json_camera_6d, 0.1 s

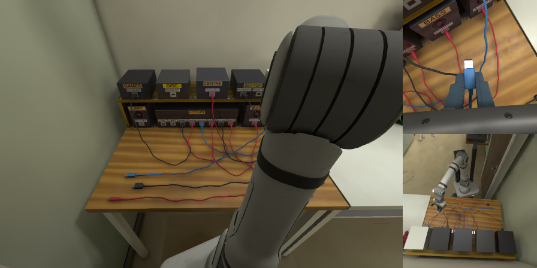R 297 -109 645, 16 48 86, 91 27 -32, 15. Base. Head -21 41. Camera 1359, 0 -76 -66
{"arm": {"position": [0.297, -0.109, 0.645], "rotation": [0.389, -0.833, 0.393, 0.908, 0.273, -0.319], "gripper": 0.015}, "base": [0.000, 0.000, 0.000], "head": [-0.370, 0.715]}

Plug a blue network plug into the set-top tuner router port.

{"arm": {"position": [0.288, -0.124, 0.667], "rotation": [0.244, -0.870, 0.428, 0.964, 0.172, -0.200], "gripper": 0.000}, "base": [0.000, 0.000, 0.000], "head": [-0.370, 0.715]}
